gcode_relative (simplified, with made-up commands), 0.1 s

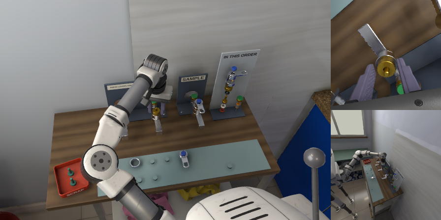R 767 -60 107, 0 -1 -100, 51 86 -1, 37. Base. Camera 115 164 924, 60 -24 -76, -34 -94 3

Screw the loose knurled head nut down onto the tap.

G91 G1 X0.4 Y-0.1 Z-0.1 A-0.1 B0.2 C12.1 S37.5
